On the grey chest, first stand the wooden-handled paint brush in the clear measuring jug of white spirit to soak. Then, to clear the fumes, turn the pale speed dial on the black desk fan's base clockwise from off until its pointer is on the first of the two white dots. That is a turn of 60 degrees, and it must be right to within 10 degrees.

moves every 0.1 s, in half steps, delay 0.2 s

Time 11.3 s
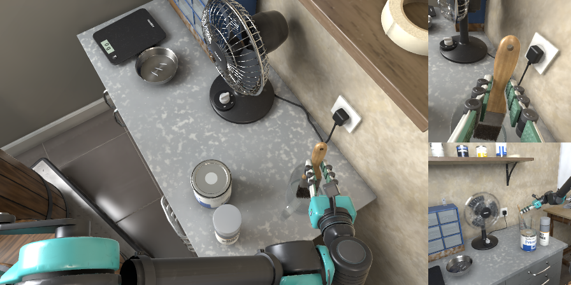C567 R554700319500546589600500499023

R498512498
R498506498500500500514
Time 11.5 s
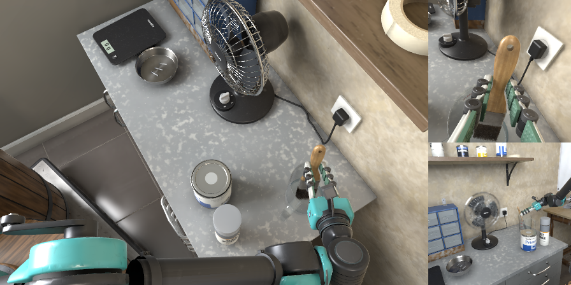C567 R554704319500547588600500500023

R498500500
hold
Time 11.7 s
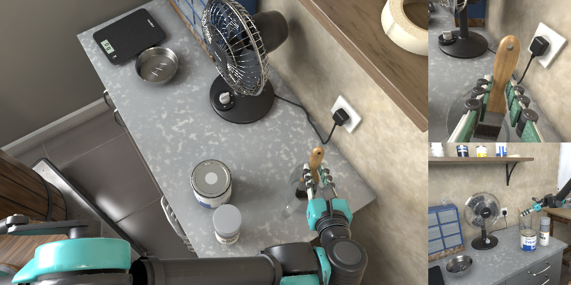C567 R554706319500547588600500500023

hold
hold
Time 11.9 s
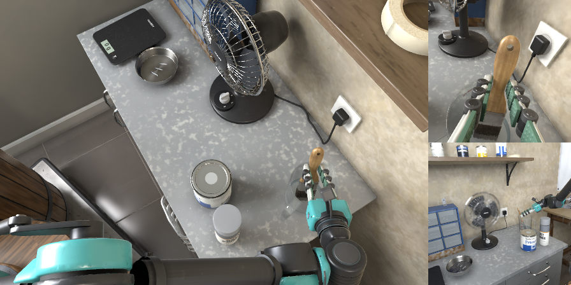C567 R554706319500547588600500500023

hold
hold
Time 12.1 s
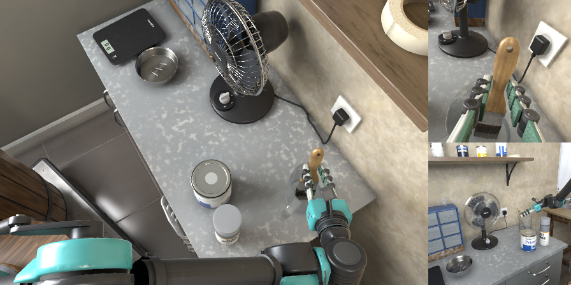C567 R554706319500547588600500500030

hold
hold
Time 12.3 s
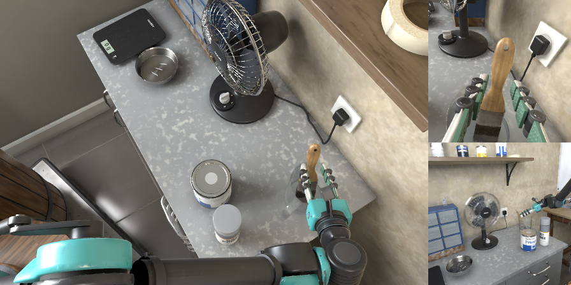C567 R554706319500547588600500500037

hold
hold
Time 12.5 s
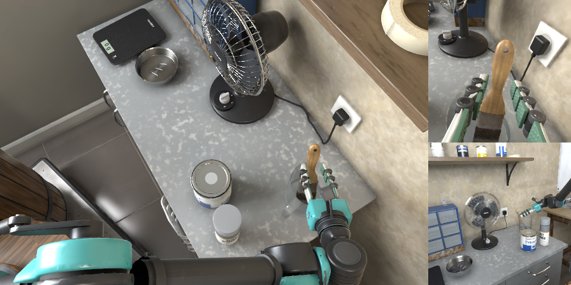C567 R554706319500547588600500500037

hold
hold
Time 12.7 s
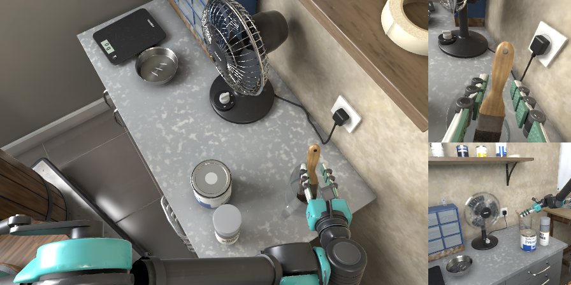C567 R554706319500547588600500500037

hold
R497492492
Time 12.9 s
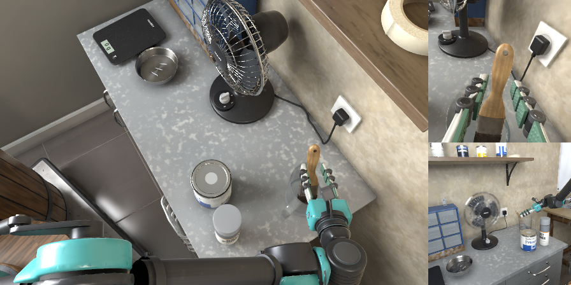C567 R554706319500547588600500500037

R496484482
R488472469496502498500
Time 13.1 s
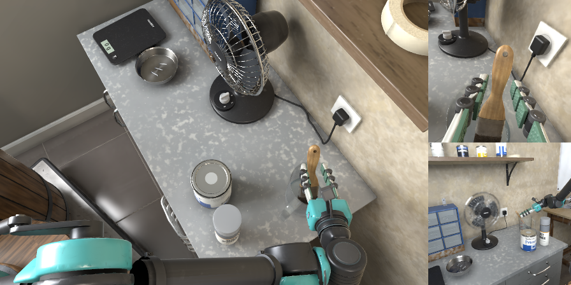C567 R554706319500547588600500500037

R477462462492504499500
R458458467488510499500
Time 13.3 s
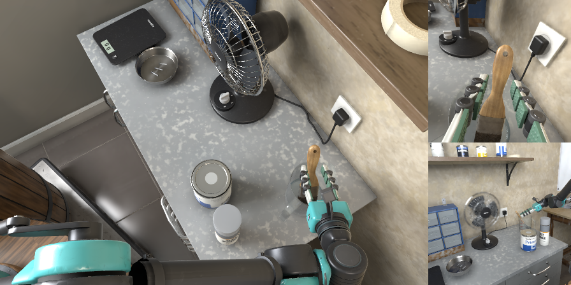C567 R553705317500547588600500499037

R437460481482514500521
R419468514476518503500
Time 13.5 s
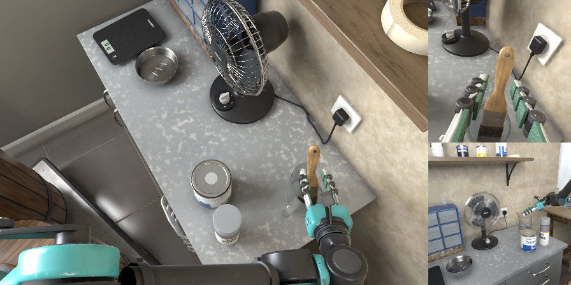C567 R551701312503550587600500497037

R413478543474520503500
R415490567476518503500
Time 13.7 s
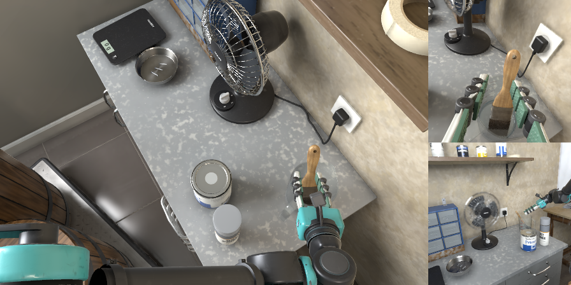C567 R543697311507556582600500491037

R425498578480516504500
R432506585484514504500
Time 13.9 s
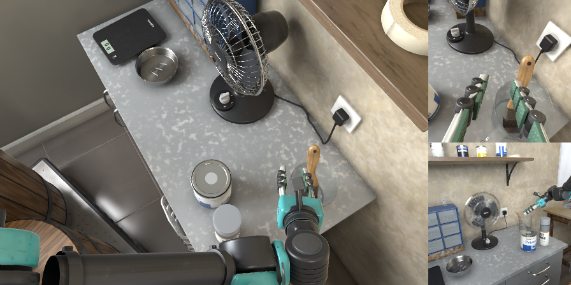C567 R534695317513564576599500484044

R436510588488512501500
R436514588492512501500
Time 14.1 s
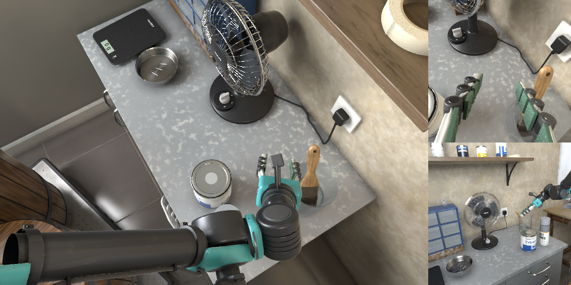C567 R528696323515568572598500479059

R436518588496512502500
R434522587498510502500
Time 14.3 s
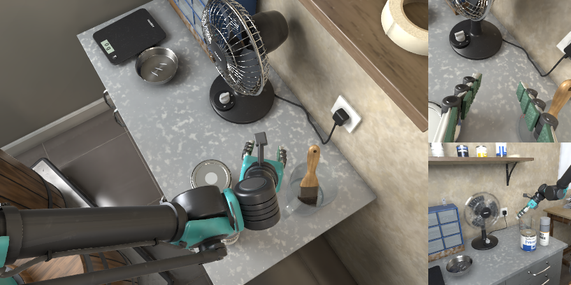C567 R521697333518572567597500474058

R433526583500508500500
R433532581504508498500
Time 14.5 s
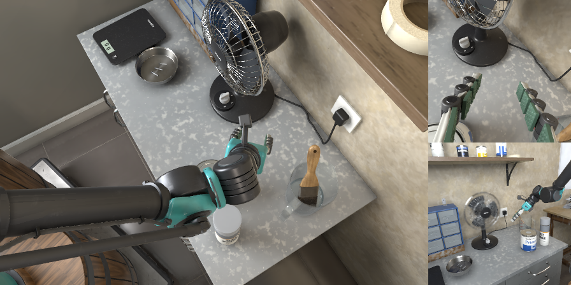C567 R515699342521573565595500470058

R437536580504510498500
R443542581504508500500
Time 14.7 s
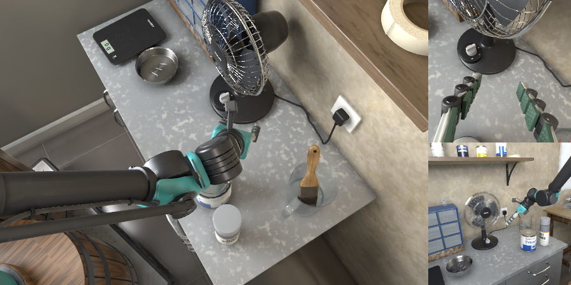C567 R506704354524573564594500466058

R451546580506506499500
R468550572504504500500
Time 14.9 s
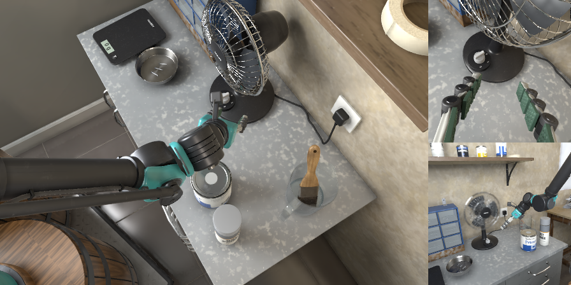C567 R500708362527572564593499462058

R483546560502504500500
R495534543502502500500
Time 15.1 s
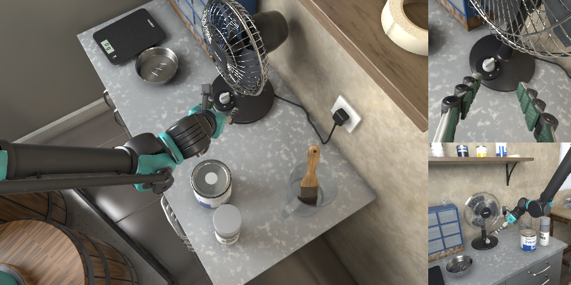C567 R495714371529570565592500460058

R501522524
R501508510
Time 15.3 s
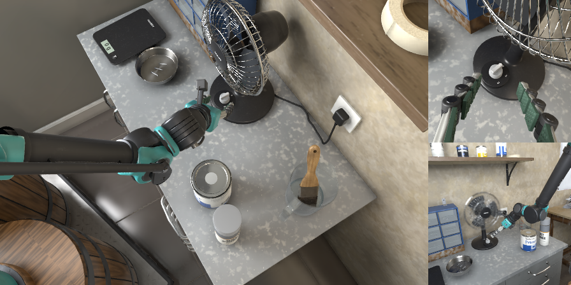C567 R494719377530570565591500459058

R500500502
hold
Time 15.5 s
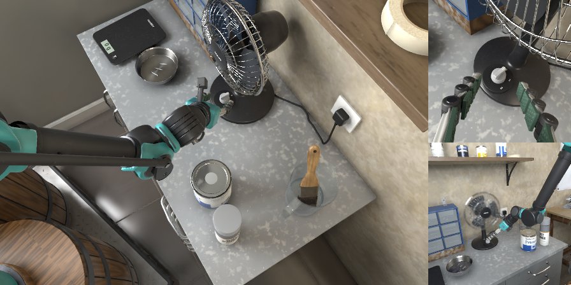C567 R494721379530569566591500459058

hold
hold
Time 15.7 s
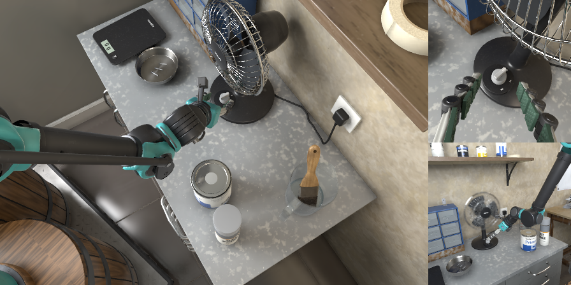C567 R494721379529569566591500459058

R503506508
R506516517
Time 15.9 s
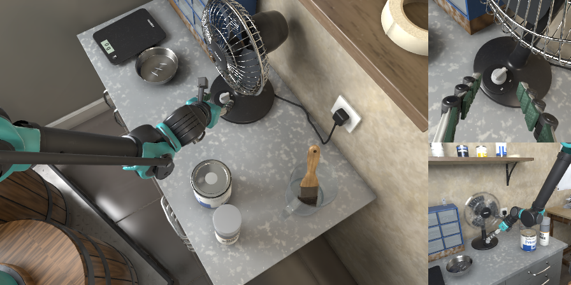C567 R494721379529569566591500459058

R509524527
R512528531
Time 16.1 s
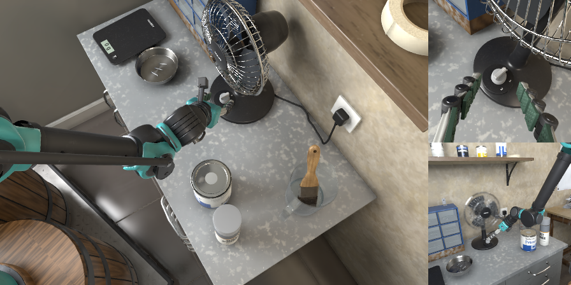C567 R495722381529569566591500459058

R511526527
R509522521
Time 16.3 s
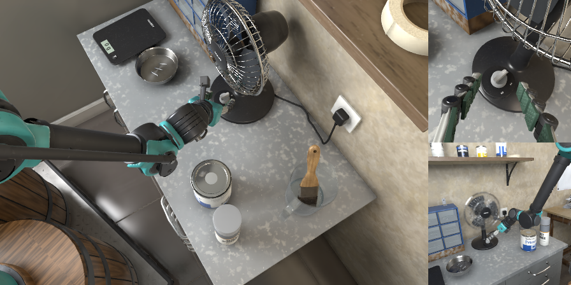C567 R496725383529570566591500459058

R506514515
R503506510
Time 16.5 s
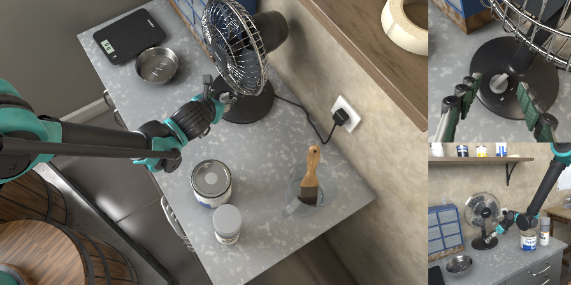C567 R497728386529570566591500459058

hold
R498498500
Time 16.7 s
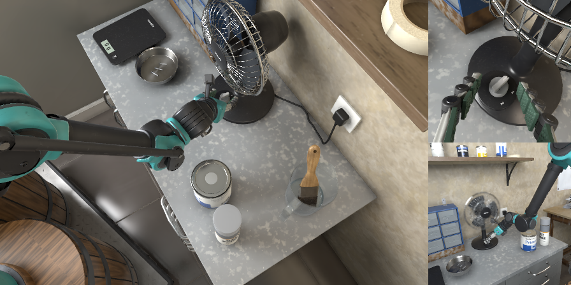C567 R498730388529569566591500459058

R498498500500500500460
R498498500500500500460
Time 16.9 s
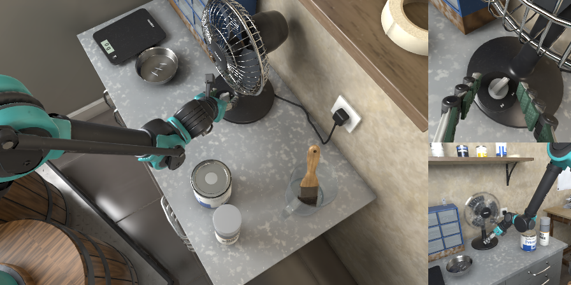C567 R498730388529569566591500459058

R498496498500500500460
R500496498500500498460
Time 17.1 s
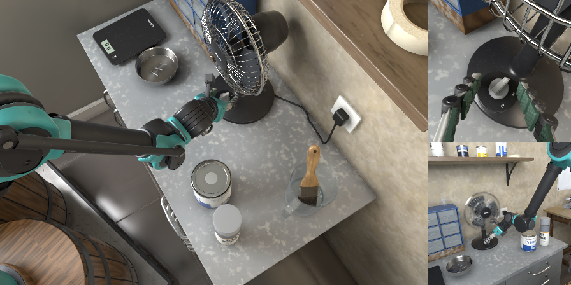C567 R498731388529570566591500459058

R500496498500500498460
R498498500500500500466
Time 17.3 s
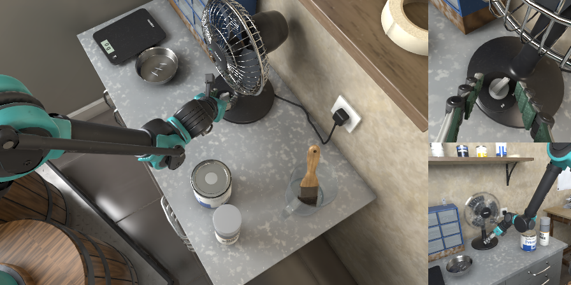C567 R498730388529570566591500459040

hold
hold
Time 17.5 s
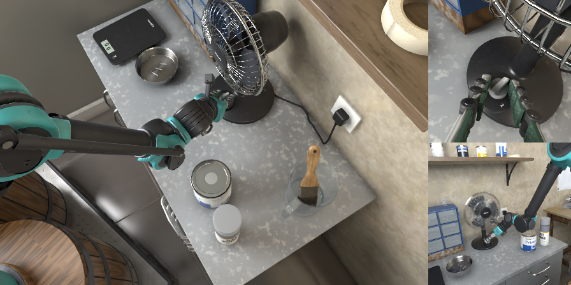C567 R498730388530569566591500459030

hold
R498498500500504500500
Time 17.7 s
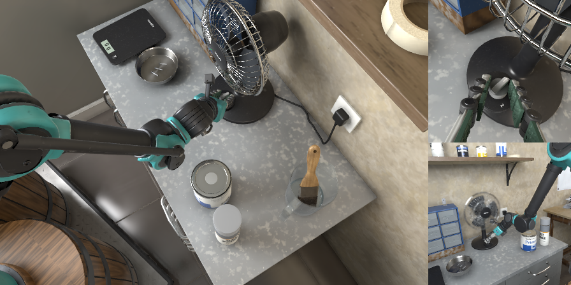C567 R498730388530569565591500459030

R498498500500508500500
R498498500500516500500
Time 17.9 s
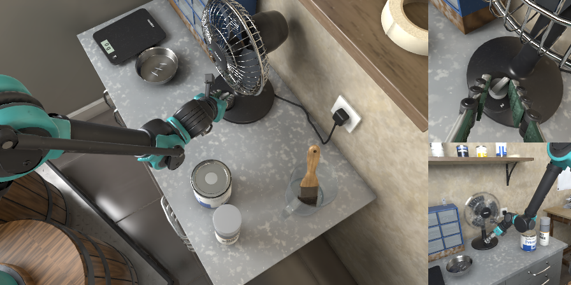C567 R498730388530569565591500459030

R498498500500522500500
R498498500500530500500
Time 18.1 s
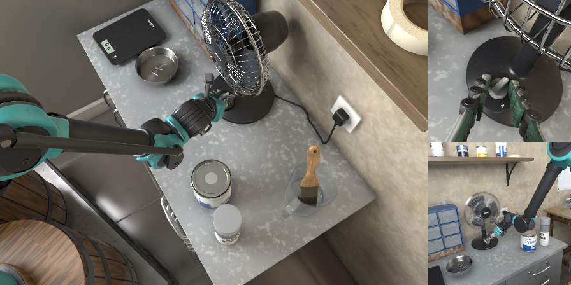C567 R498730388532569565590500456030

R498498500500534500500
R498498500500536500500
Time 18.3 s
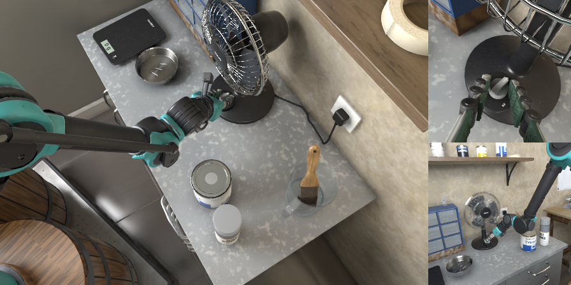C567 R498730388539569561584500446030

R498498500500536500500
R498498500500536500500
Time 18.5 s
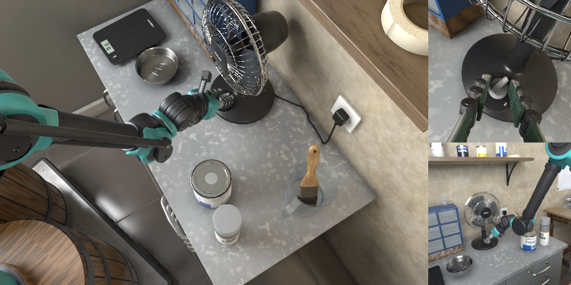C567 R498730389545569556578500438030

R498498500500534500500
R498498500500534500500
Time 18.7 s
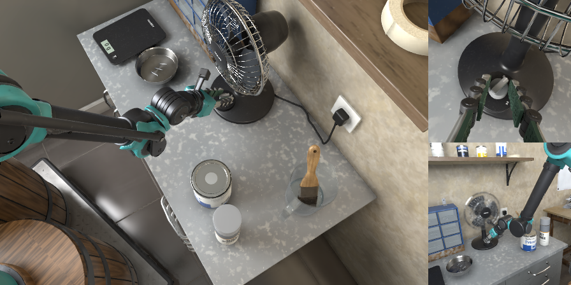C567 R498730389554569548567500425030

R498498500500536500500
R498498500500536500500
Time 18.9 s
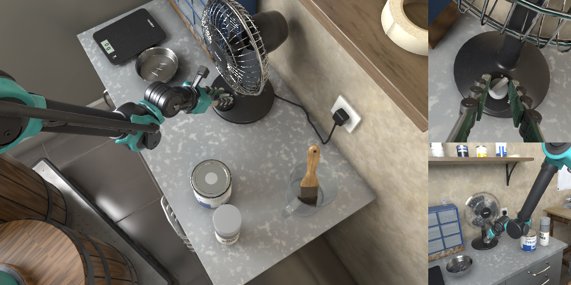C567 R498730389558569542559500419030

R500498500500536500500
R500498500500536500500
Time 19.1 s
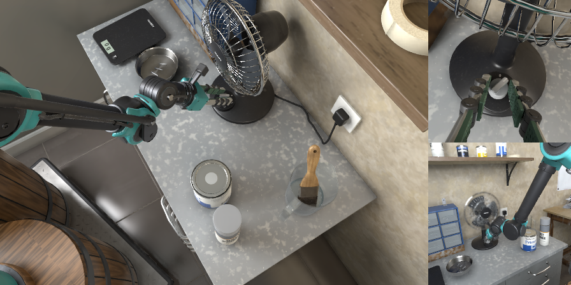C567 R498730389564569534547500412029

R500498500500534500500
R500498500500528500500
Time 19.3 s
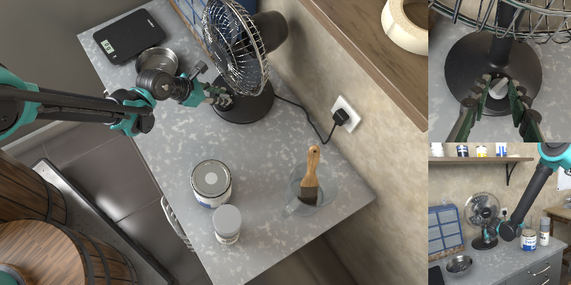C567 R497730389568569525535500406029

R500498500500520500500
R500498500500514500500
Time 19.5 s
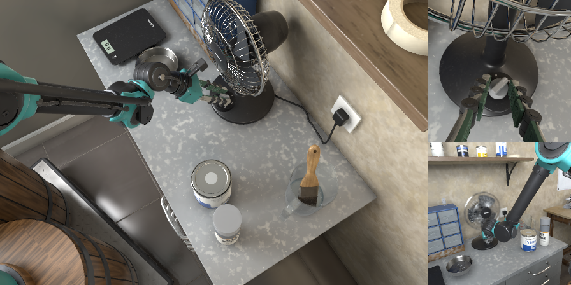C567 R497730389571569514520500402029

R500498500500508500500
R500498500500504500500
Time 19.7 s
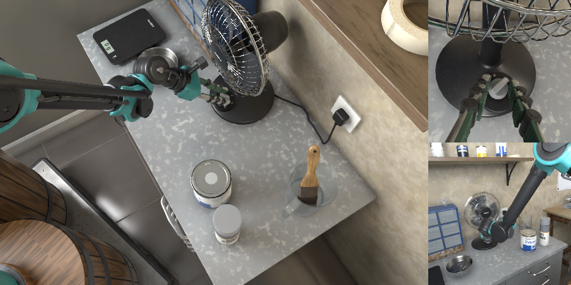C567 R497730389571569510514500401029

hold
hold
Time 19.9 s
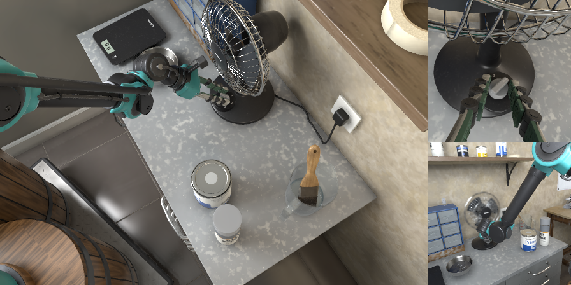C567 R497730390572570507510500401029

hold
hold
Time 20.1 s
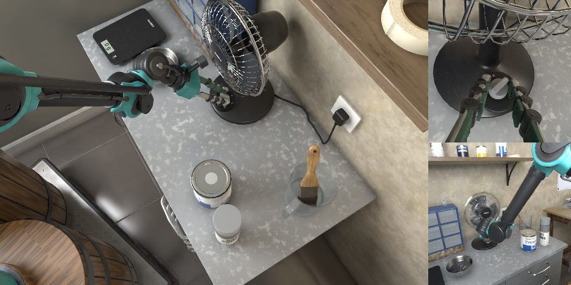C567 R497730390572570507509500400029

R500498498500498500528
hold
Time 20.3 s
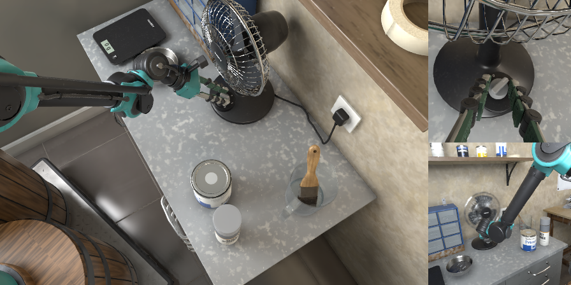C567 R497730390572570507509500400029

hold
hold
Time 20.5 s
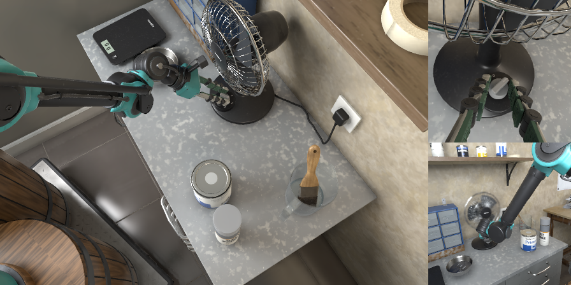C567 R497730390572570507510500400029

hold
hold
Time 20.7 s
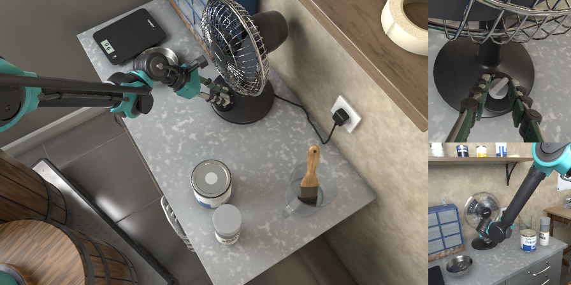C567 R498730389572569507510500400036

hold
hold
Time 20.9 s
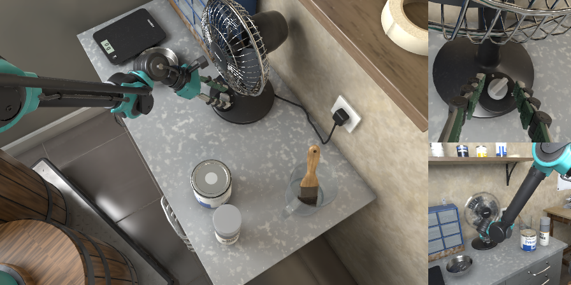C567 R498730389572570507510500401058

hold
R494492501
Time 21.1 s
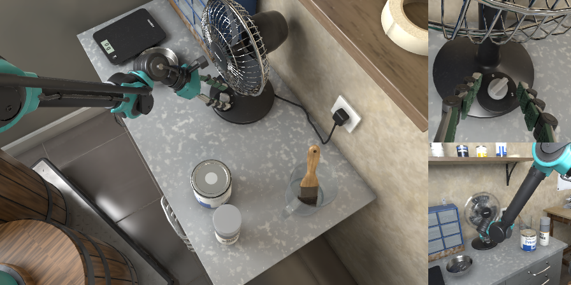C567 R498730389571570507510500401058

R490486499
R477474497
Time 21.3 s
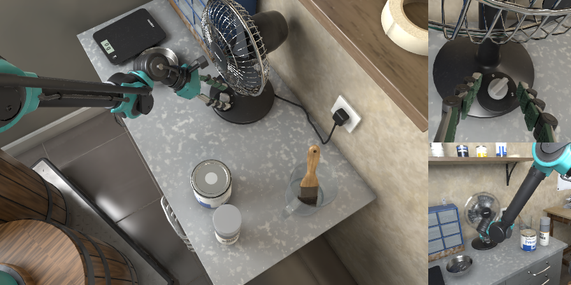C567 R497730389571570507510500401058

R467460496500500500527
R453444496
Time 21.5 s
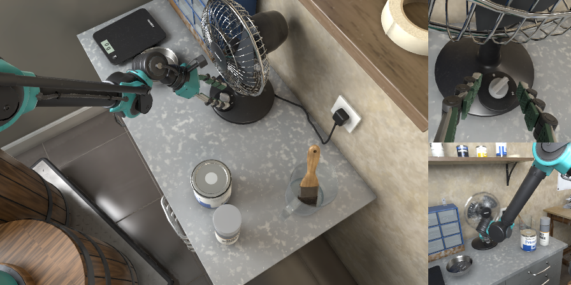C567 R497729389571570507510500401058

R443432493
R439430493
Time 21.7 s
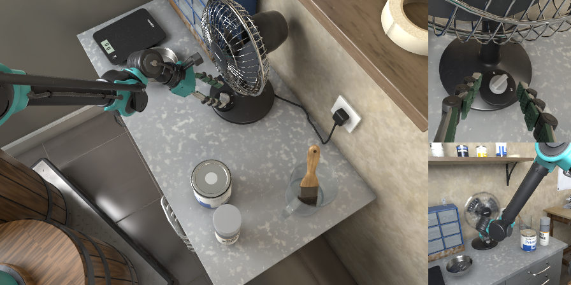C567 R493725389571570507510500401058

R445436495
R459452495
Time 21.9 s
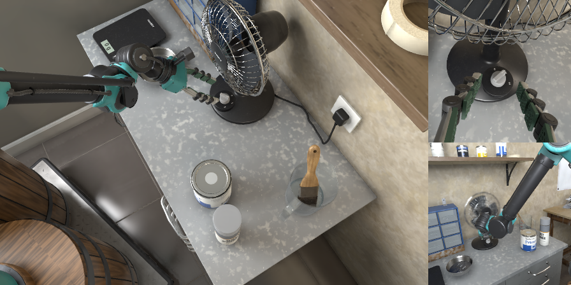C567 R486717388571570507510500401058

R475468497
R486482500
